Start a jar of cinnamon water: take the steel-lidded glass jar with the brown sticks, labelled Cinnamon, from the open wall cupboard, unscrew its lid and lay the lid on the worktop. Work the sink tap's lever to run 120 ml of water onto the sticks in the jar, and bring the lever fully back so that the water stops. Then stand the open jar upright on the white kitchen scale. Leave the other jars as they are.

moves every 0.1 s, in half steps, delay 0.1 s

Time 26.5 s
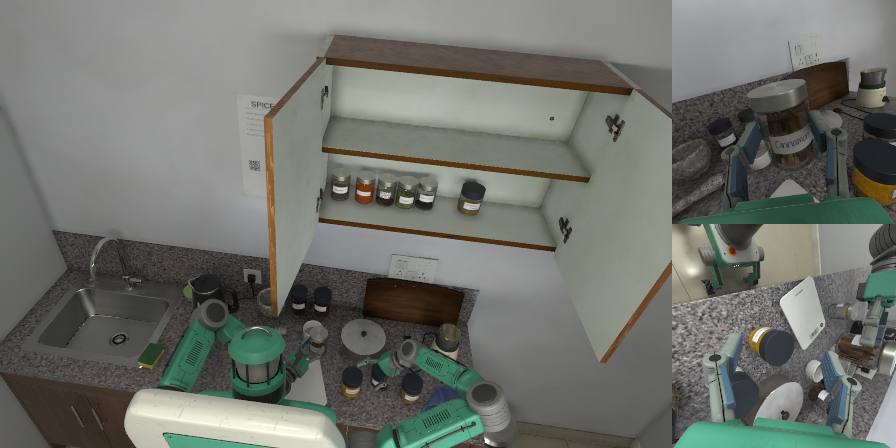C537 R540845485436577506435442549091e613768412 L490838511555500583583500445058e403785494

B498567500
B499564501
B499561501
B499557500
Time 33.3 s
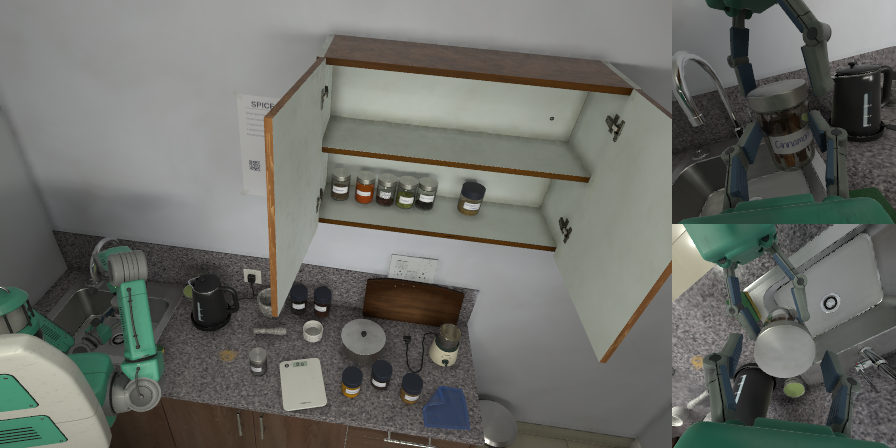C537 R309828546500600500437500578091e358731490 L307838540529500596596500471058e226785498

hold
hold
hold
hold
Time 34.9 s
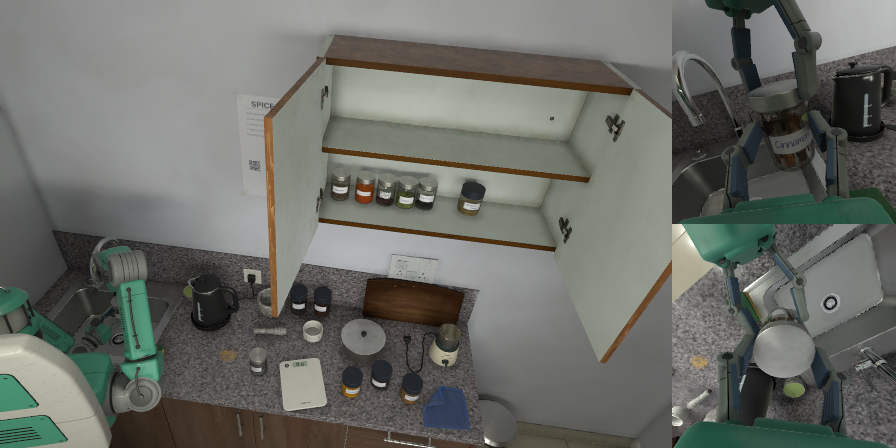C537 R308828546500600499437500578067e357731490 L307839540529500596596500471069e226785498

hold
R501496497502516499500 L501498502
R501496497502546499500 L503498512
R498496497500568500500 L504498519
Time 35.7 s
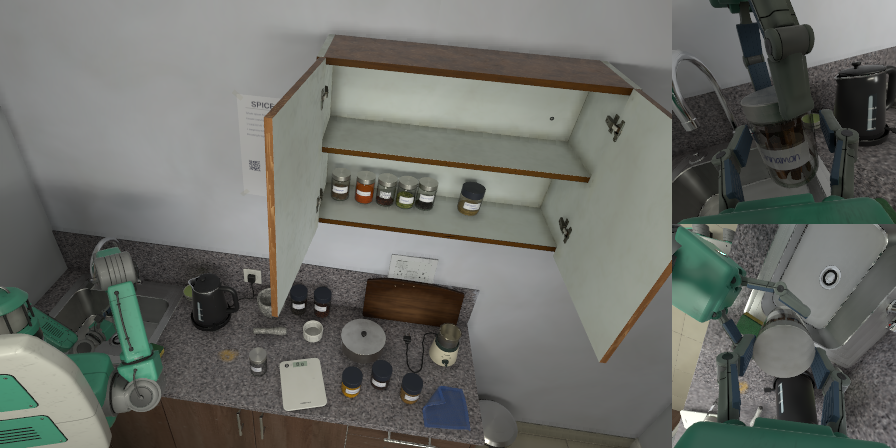C537 R308828546500600499496501600067e348730484 L308838545529500596596500471080e227786498

R501496497502528499500
hold
R501496497500500500500 L501498497
L501498497500500500470
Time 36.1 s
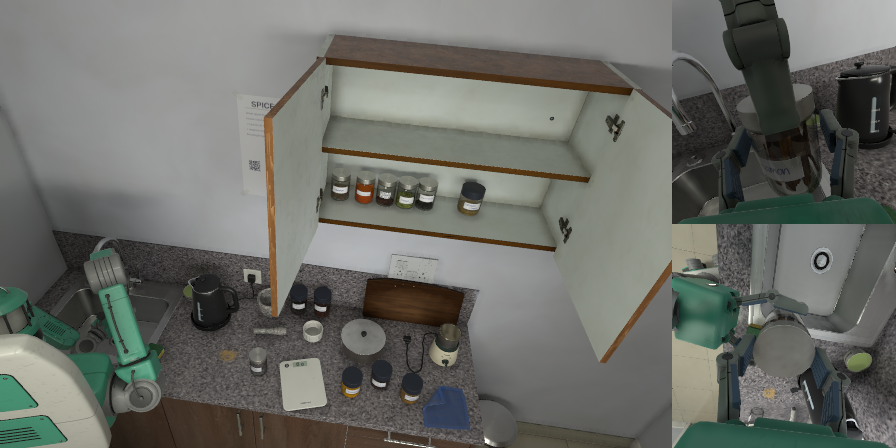C537 R308828546500600500516500599067e346730483 L309838547529500596596500471080e227786498

hold
hold
L499496498
hold
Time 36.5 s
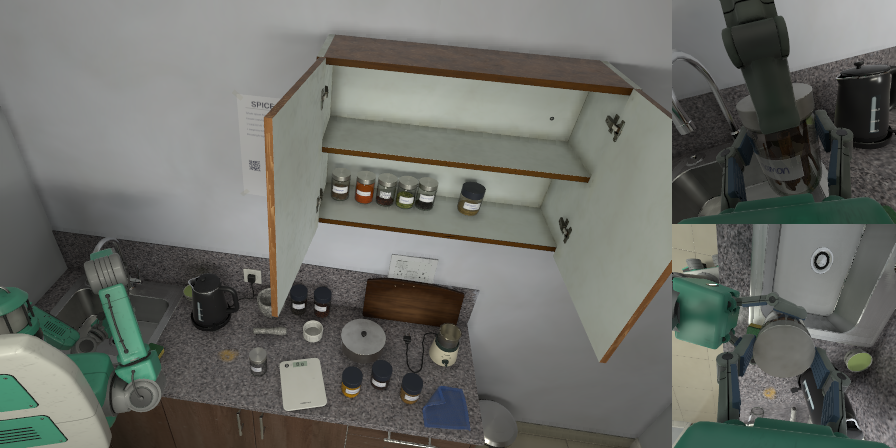C537 R308828546500600500516500599067e345730483 L309839547529500596596500471067e227786498

hold
hold
hold
R501496497500454500500
R501498497500408500500e547508537
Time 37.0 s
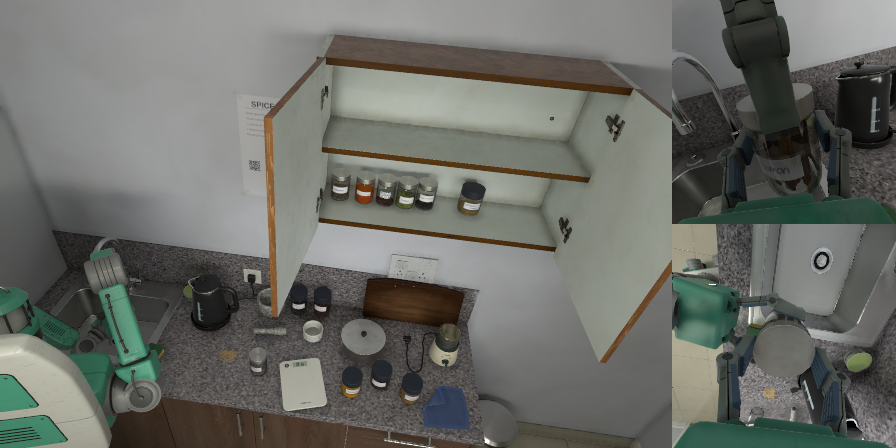C537 R308828546500600500513500599067e347730483 L309838547529500596596500471067e227786498

R502498496500386500500
R501498497498382501500
R499496498498386501500
R498496497500388500500e553522543
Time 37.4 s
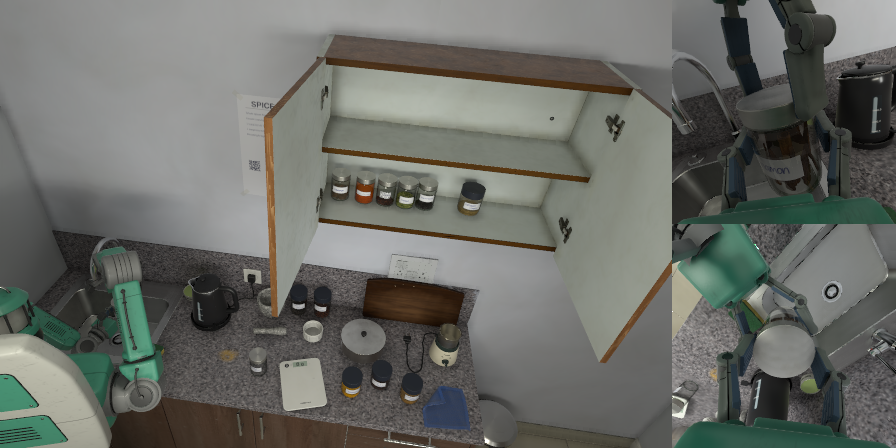C537 R308828546500600500437500578067e358731491 L309839547529500596596500471067e227786498

R500498496501390502500
R501498497499394503500
R501490497498418501500
R498484497500442500500
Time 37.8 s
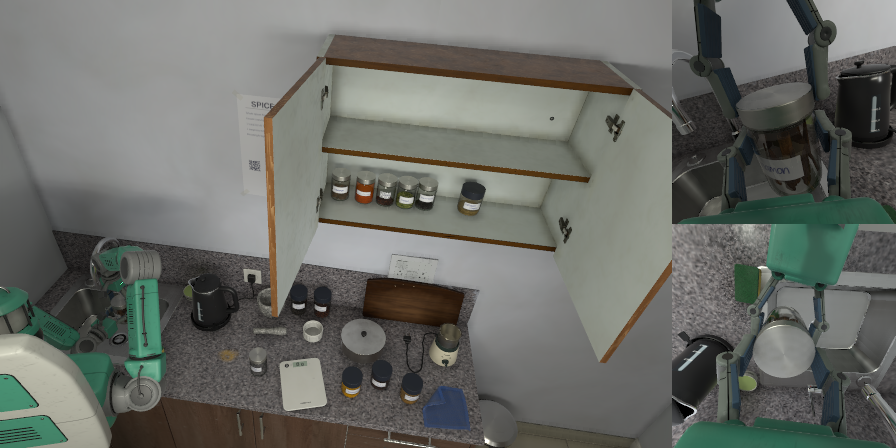C537 R309828546500600500401500511067e367735497 L309839547529500596596500471067e227786498

R497486495500434500500
R497488495500412500500e534528531
R499490498498402501500
R499492498498400501500
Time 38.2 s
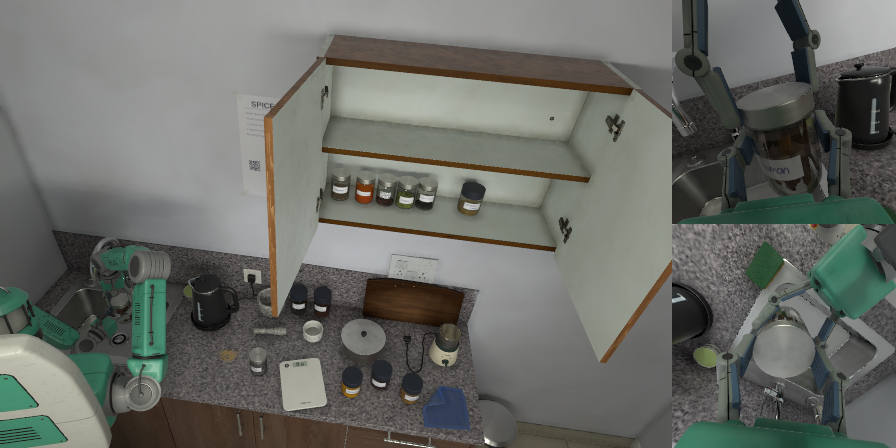C537 R308827546501600501410501457067e373739502 L309838547529500596596500471067e227786498

R499492498498398501500
R497490495498398501500
R498492497498398501500e526536529
R498492497498398501500e526538529
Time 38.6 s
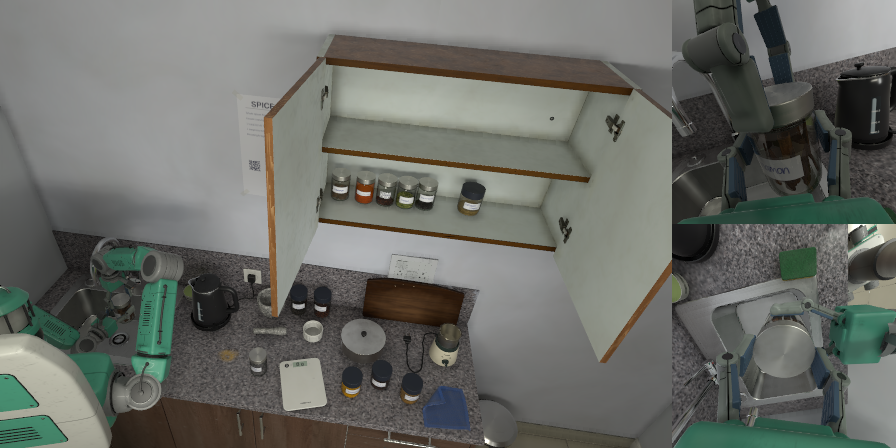C537 R308827546501600500463501407067e379745507 L309838547529500596596500471067e227785498

R498492497498398501500e521536524
R498492497498400501500e518534522
R497492495498400501500e517534520
R498492497498398501500e514532520
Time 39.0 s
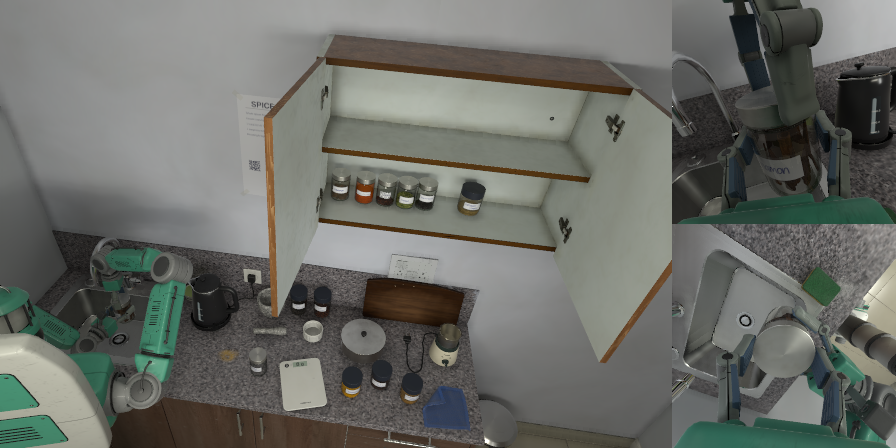C537 R308827546501600500535500406067e383751511 L309838547529500596596500471067e227786498

R498492497498398501500e513532518
R498492497498398501500e510530517
R497494495500398500500e509530515
R498492497500398500500
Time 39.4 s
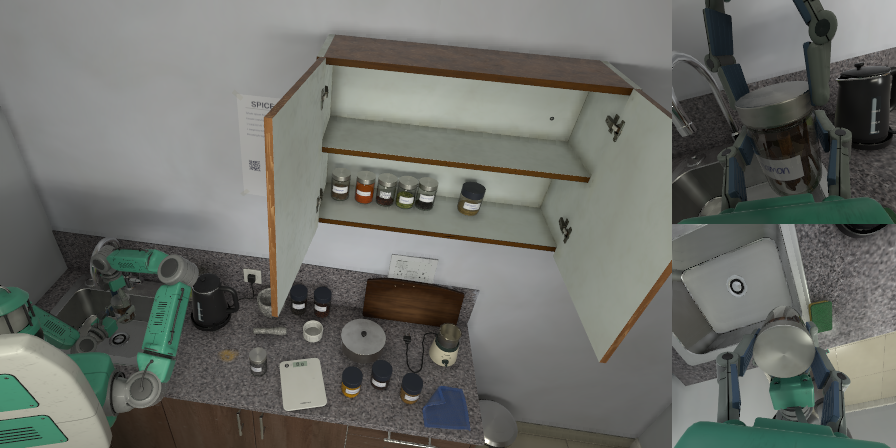C537 R308827546500600500590500456067e386757514 L309838547529500596596500471067e227786498

R498494497498398501500
R498492497498406501500e505528513
R500498496500440500500
hold
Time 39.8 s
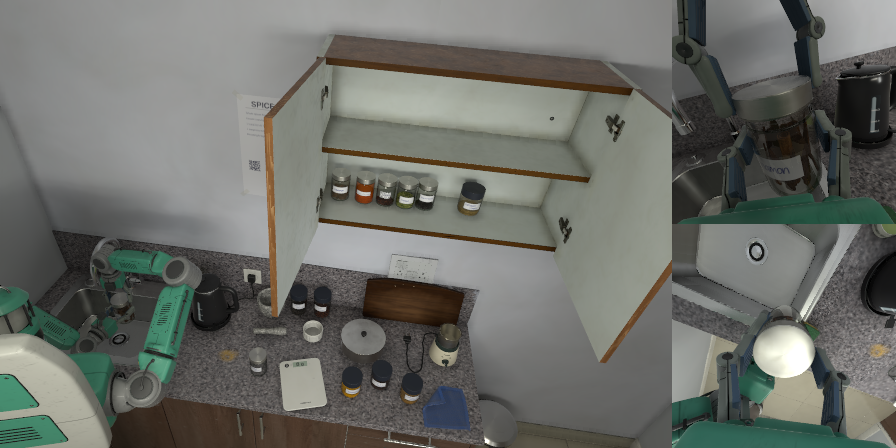C537 R308826546500600500597500523067e387762516 L309839547529500596596500471067e227786498

R498498497500496500500
hold
R498498497
hold
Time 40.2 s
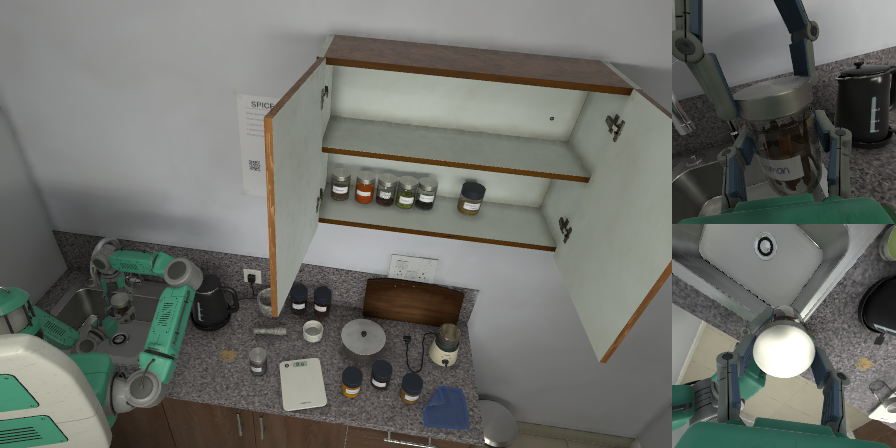C537 R308826546500600500596500528067e387762516 L309839547529500596596500471067e227786498

hold
R503470493
R513448490
R543456475500498500500
R575482458e575496481
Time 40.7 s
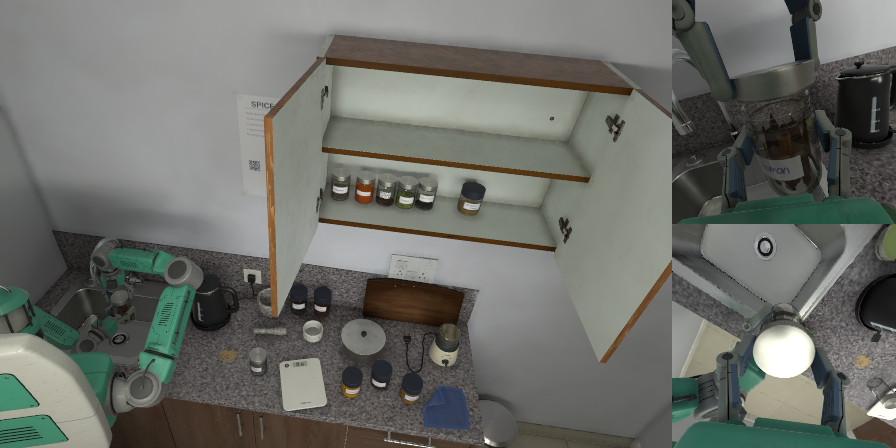C537 R311820545500600500596500528067e392758514 L309839547529500596596500471067e227786498

R592496450500498500500e593504477
R594504451e591510474
R590518451499498498500e588516471
R584532453e581526473
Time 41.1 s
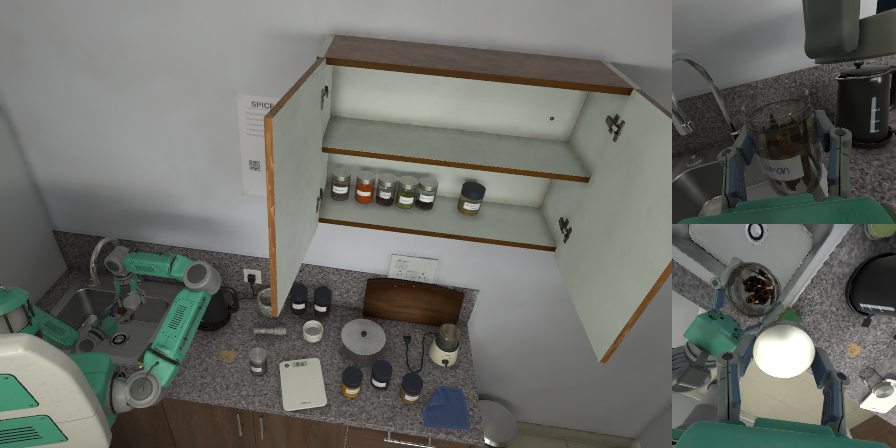C537 R330820535499600501596501529067e413759508 L309839547529500596596500471067e227786498

R573552459499498498500
R563568465499496498500
R555578467
R552582469499498498500
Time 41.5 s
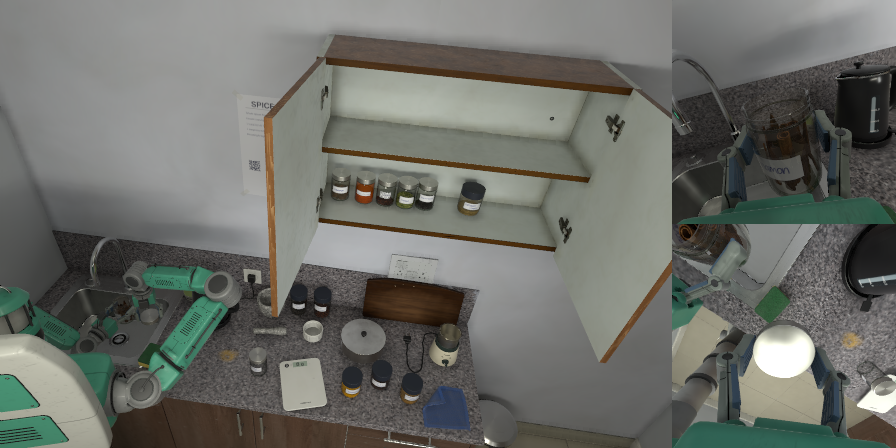C537 R346833528500600500595500531067e427767503 L309839547529500596596500471067e226786498

R550582470500498500500e547552486
R550582470500498500500e546554484
R553582471500498500500e546554480
R553580471502498499500e542550477
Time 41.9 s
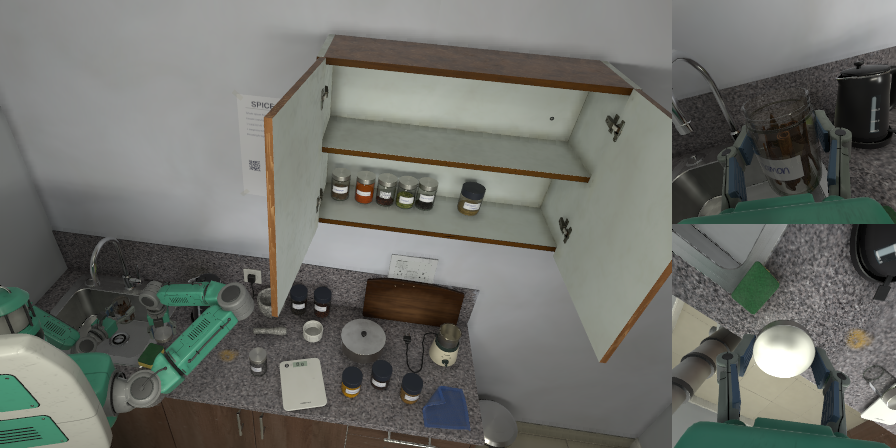C537 R358854521500600500594500533067e437777499 L309839547529500596596500471067e226786498

R552582469502496499500e539550475
R550582470e536548474
R541580476500498500500e530544480
R531578482500498500500e517540490
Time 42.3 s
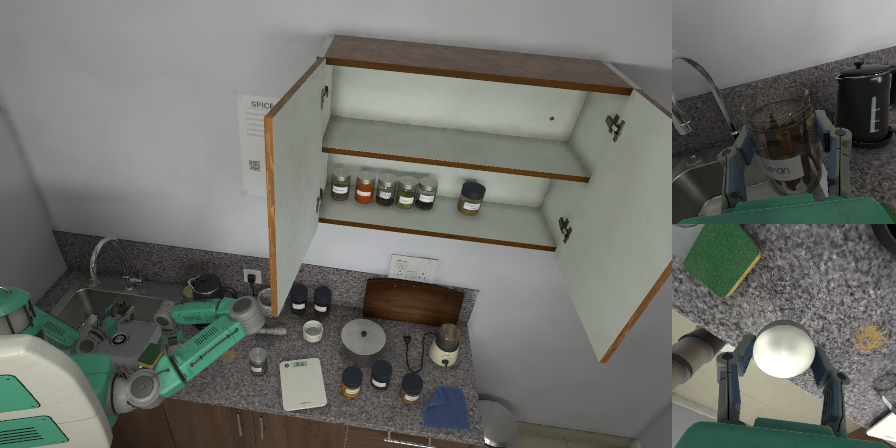C537 R368870516500600500594500535067e445787494 L309839547529500596596500471067e226786498

R516576488e500536504
R506566494
R498544497
R496526498
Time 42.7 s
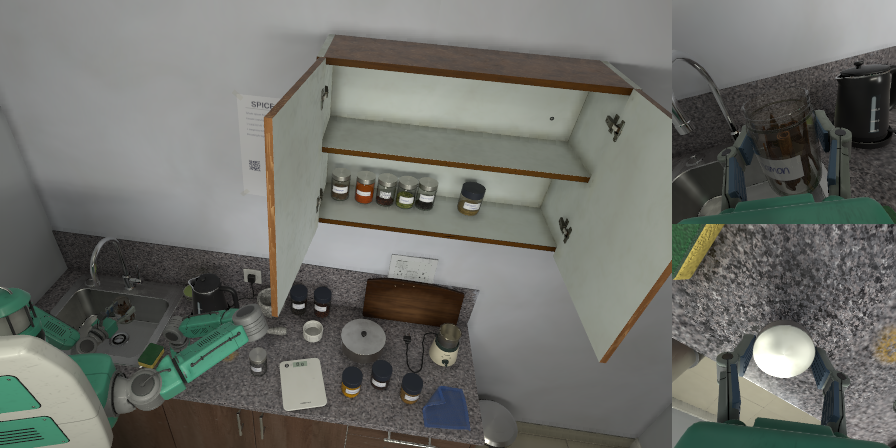C537 R372886515500600500594500535067e444793496 L309839547529500596596500471067e226786498

R498520497
R499518498
R499510498
hold
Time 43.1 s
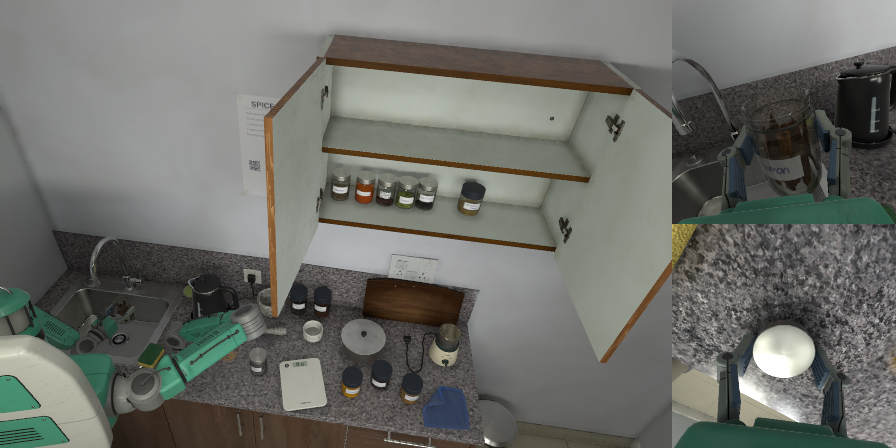C537 R371891515500600500594500535067e443794497 L309839547529500596596500471067e226786498

hold
R498498497500500500521
R498490497
R498454497
R497412499e523470472
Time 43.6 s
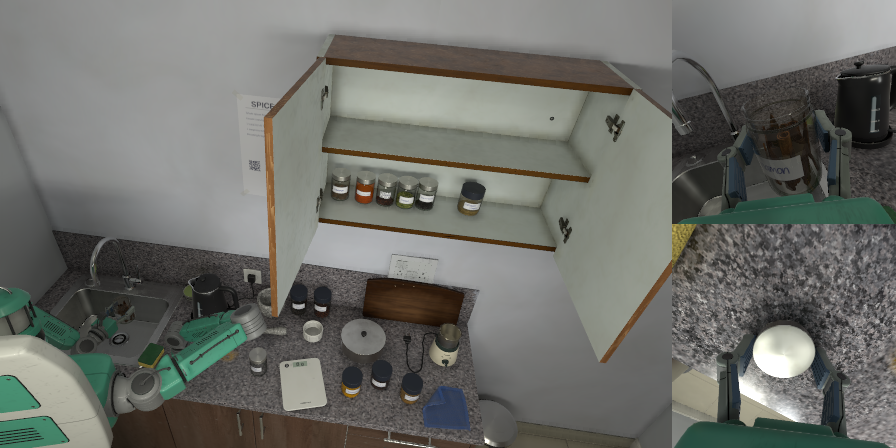C537 R372887514500600500594500535067e444793496 L309839547529500596596500471067e226786498

R491394508e516468476
R482400517503500501500
R463418540511498503492
R446438562519500505486
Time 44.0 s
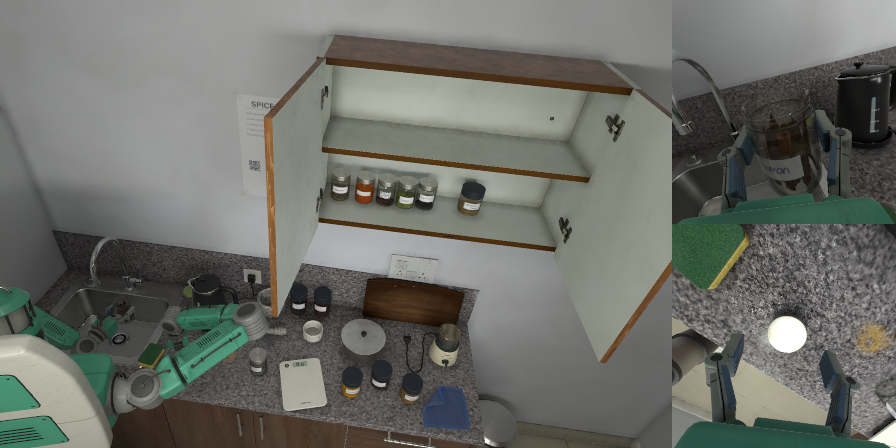C537 R368867519498600504593500536088e445785494 L309839547529500596596500471067e226786498

R436452573521500508500
R435458575521500508480e459482536 L495498499
R435460575523500507500e457488537 L476502507500494500500
R435462575523500507493 L456508517500490500500
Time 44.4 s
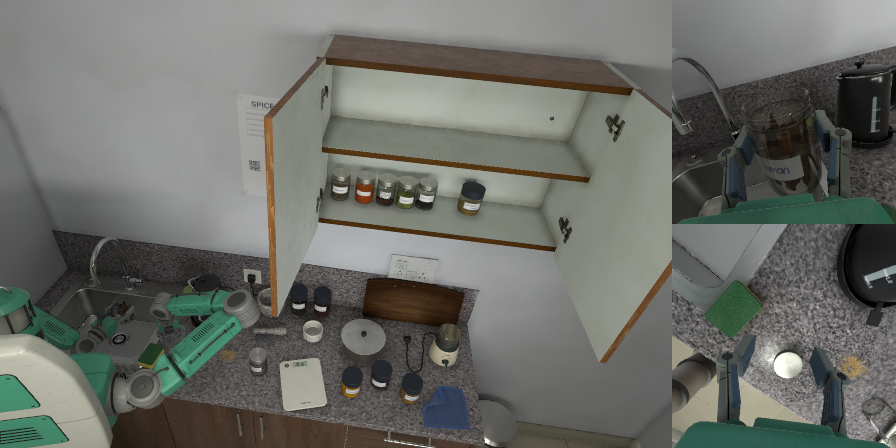C537 R354859536493598519593500536067e435780502 L307839548528500596596500472067e225786498

R435462575522500510500 L443512522502486499500
R435460575522500510494 L442514523502486499500
R435460575523500507500e453490530 L443512522500486500500
R435460575523500507493e451496531 L443512522500486500500e482506497
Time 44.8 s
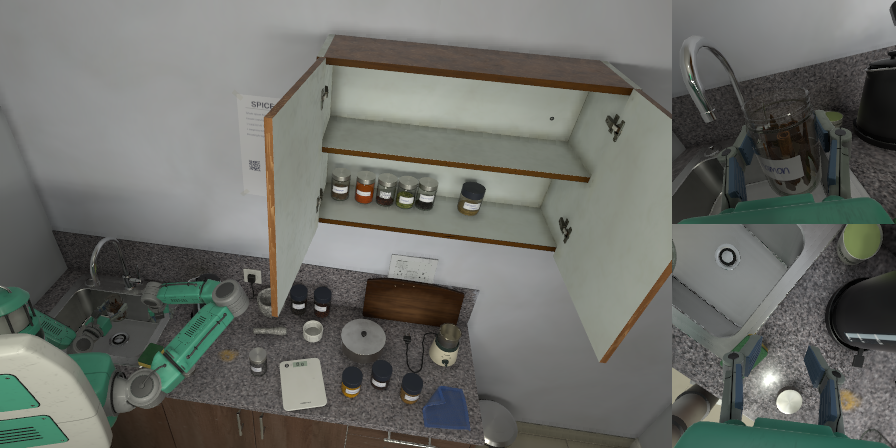C537 R341851552487593534593500536054e424776508 L295842553518500598598500482067e220789497

R435462575521500508500e452496529 L443514522500486500500
R436462577522500510493e451498527 L444512524500484500500
R435468575524500509500e446502527 L445512521500484500500
R434476576524500509497e443508529 L448510519500486500500
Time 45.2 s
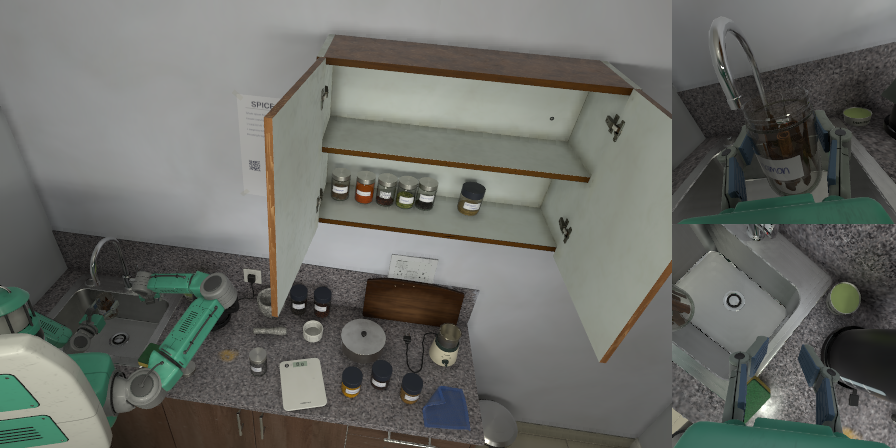C537 R325843571481585550593500536037e413775514 L282846559506500600600500494067e216791497

R432492578523500507500e435514532 L467506510
R433508579523502507497e433528533 L488500503
R435522575521502508500e431538532
R437528574520502507497e425544530
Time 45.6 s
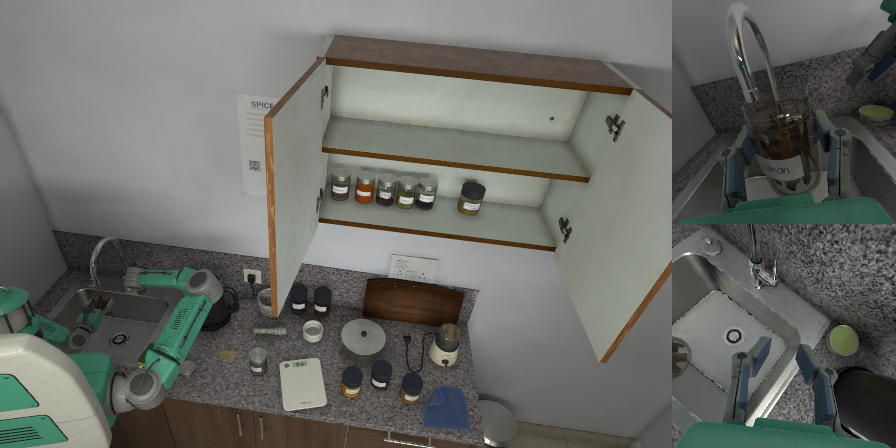C537 R312845586478576561594500535034e399779521 L279847561504500600600500496067e214791497

R437530574520502507500e423548527
R434532574520502507497e423556523
R436532573521502508500
R440530568520502507500
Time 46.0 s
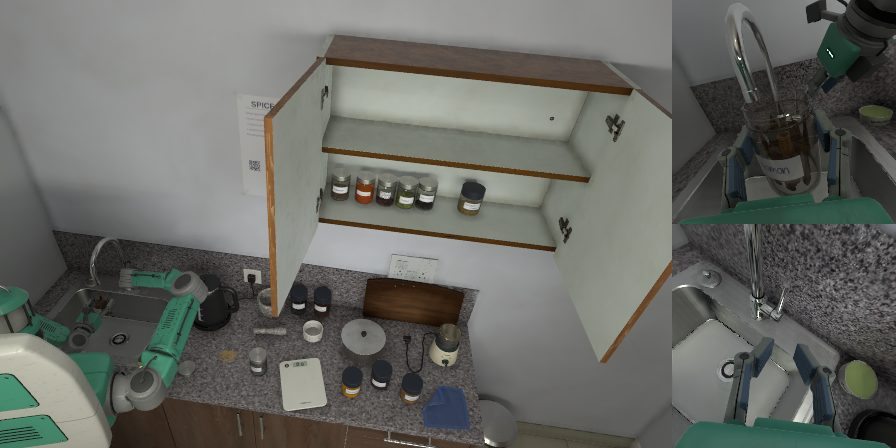C537 R299852603475566571594500533028e383789525 L280847561504500600600500496067e214791497

R463518540514502504500
R488506512
hold
hold
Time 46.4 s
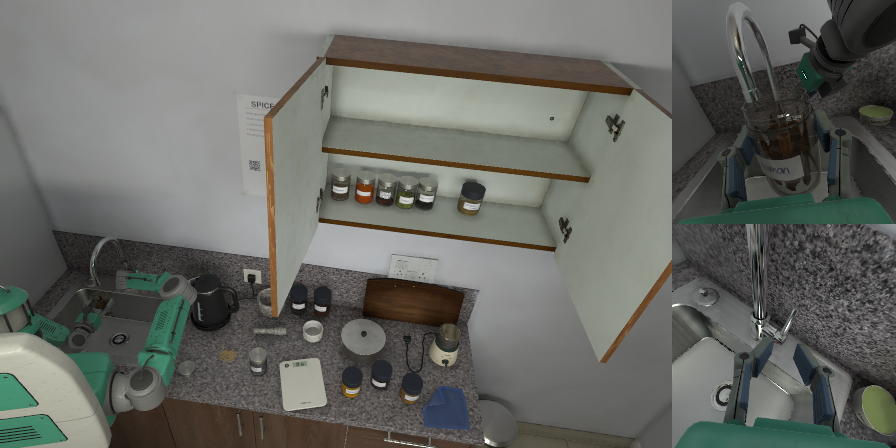C537 R294855608475562575595500532028e376793526 L279847560504500600600500496067e214791497

hold
hold
hold
R501498497 L498498497
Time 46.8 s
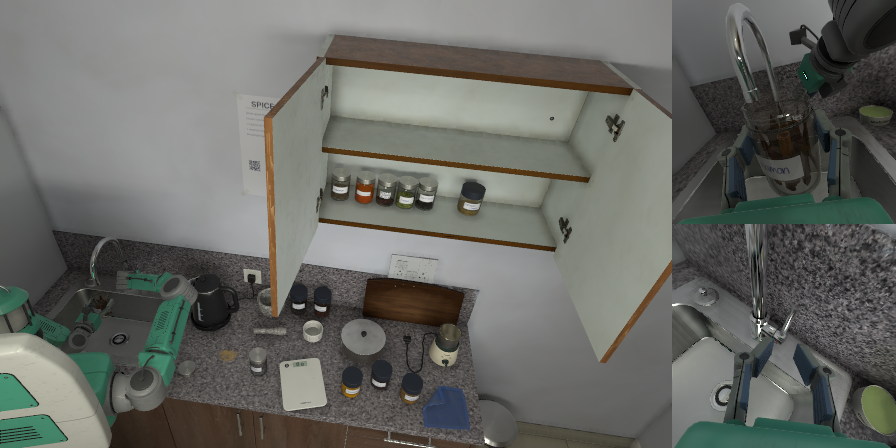C537 R294855608475562575595500532028e376793526 L279847561504500600600500496067e214791497

hold
hold
hold
R492514537e463532501 L492522510
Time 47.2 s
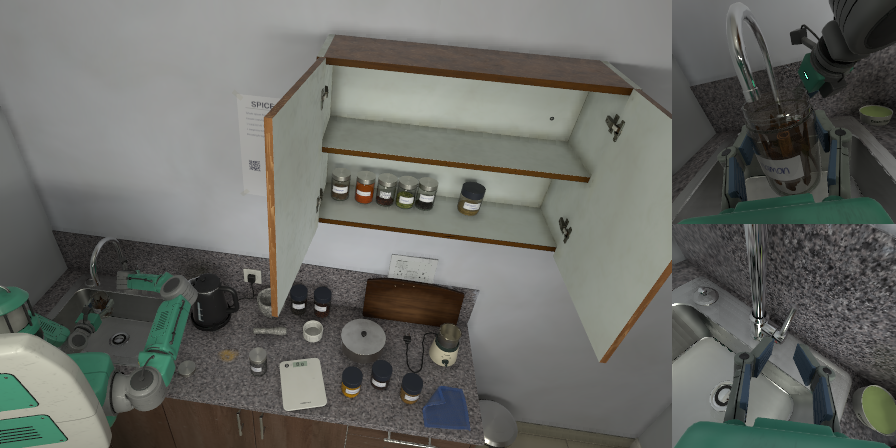C537 R294855608475562575595500532028e376793526 L279847560504500600600500496067e214791497

R484528575e427554499 L482550525e499520503
R479528578e415556494 L474558539500498500500e502546503
R480510561e422546490 L472546542500494500500e500546504
R483498545e424544485 L469526542500490500500
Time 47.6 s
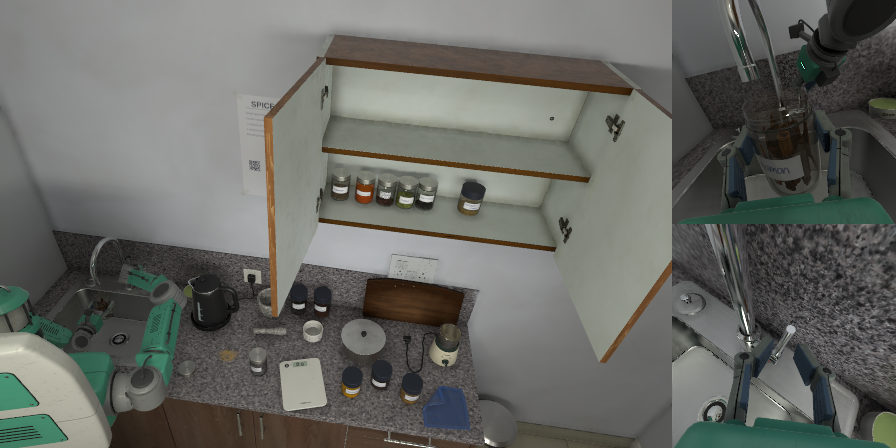C537 R290861624475562574595500532028e362803525 L275859568502500600600500498067e215799497

R485492537503500501472e420548482 L468504547500486500500
R492494521e441536484 L466496553500484500500
L469496549500486500500
L480494528500492500500
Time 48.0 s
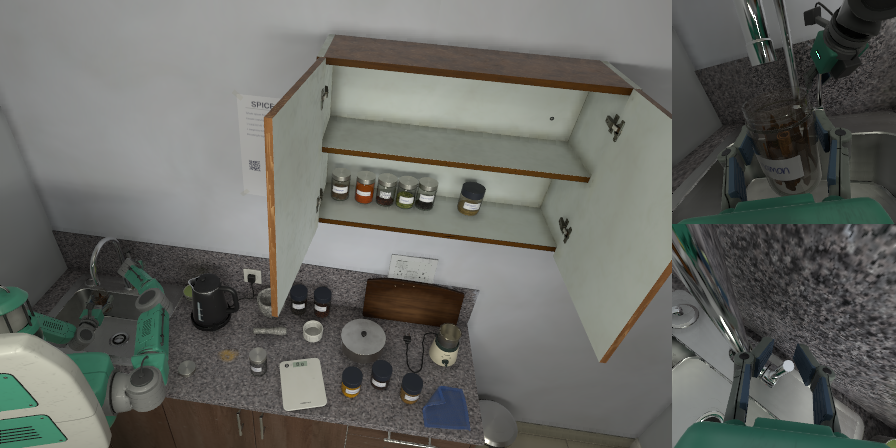C537 R288861630475562575595500532021e352808523 L267860580491500600600500509067e216802497

R504494491500500500500 L494496506
hold
hold
L501496497
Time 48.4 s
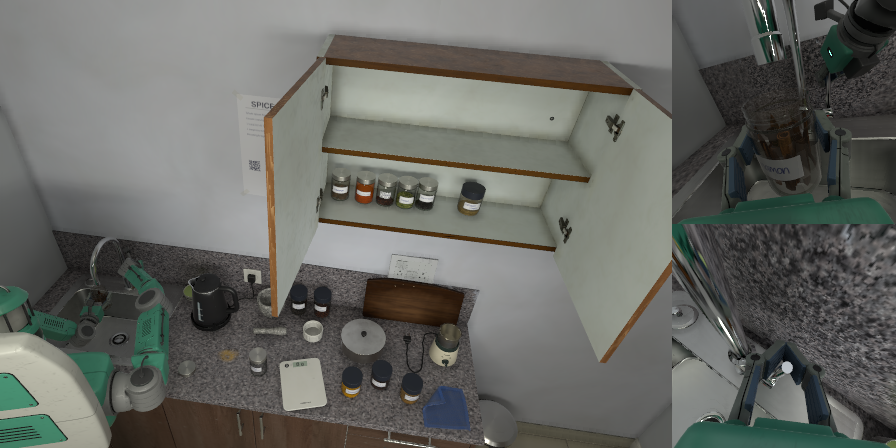C537 R288861630475562575595500532000e352808523 L267860580490500600600500510067e216802497

hold
hold
hold
hold
